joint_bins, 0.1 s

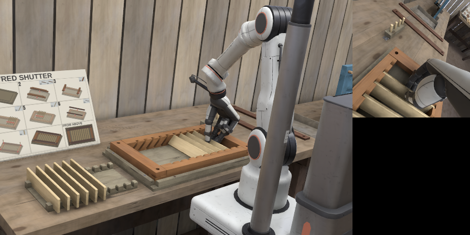R joints 19 9 121 -41 54 74, 489 -197 55, -1 29 -96, 1 -96 -29, 4, tips 22 53 176, 34 79 178, 9 79 178, -14 61 80, -31 59 72. Torso joints 465. Base. Camera -679 1062 725, 70 -63 -33, -64 -76 11

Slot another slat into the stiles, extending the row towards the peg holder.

128 128 128 128 128 128 8 128 126 128 128 130 128 128 130 128 128 128 128 128 128 128 128 128 128 128
